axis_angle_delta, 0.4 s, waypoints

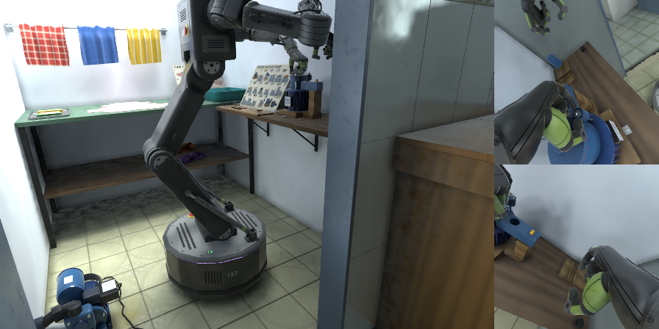R 473 -184 1036, 0 0 -100, 99 14 0, 23, tips 17 21 106, 17 73 107, 6 44 74, -10 40 66, -21 39 60. L 496 68 964, 0 1 -100, -16 99 1, 9, tips 17 -30 106, 18 -65 108, 6 -43 74, -9 -40 66, -21 -39 59. Base. Camera -329 -1296 1027, 35 88 -32, 93 -38 -3

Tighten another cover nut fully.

right position: 0.0 0.0 0.0; gripper: 2.4; thumb: 0.0 0.0 0.0; index: 0.0 0.1 0.0; middle: 0.0 0.0 0.0; ring: 0.0 0.0 0.0; little: 0.0 0.0 0.0
left position: -0.2 0.2 0.2; rotation: 0.00 0.00 1.00 32.6; gripper: 1.0; thumb: 0.0 0.1 0.1; index: 0.1 0.1 0.0; middle: 0.0 0.0 0.0; ring: 0.0 0.0 0.0; little: 0.0 0.0 0.0
base: 0.0 0.0 0.0
